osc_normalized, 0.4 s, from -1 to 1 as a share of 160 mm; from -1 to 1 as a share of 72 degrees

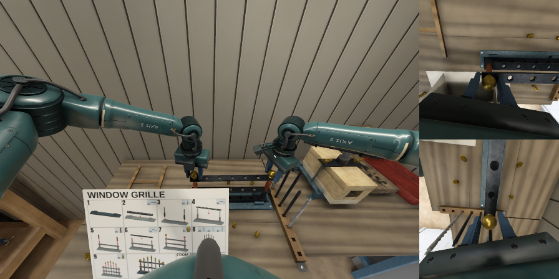R 459 -240 193, 0 0 -100, 95 32 0, 37. L 459 56 193, 0 0 -100, -20 -98 0, 37. Base. Camera 116 0 622, 80 0 -60, 0 -100 0

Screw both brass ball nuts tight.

[0.000, -0.002, 0.003, 0.002, 0.001, 0.650, 0.32, 0.002, 0.000, 0.003, -0.004, 0.003, 0.639, 0.32, 0.000, 0.000, 0.000]
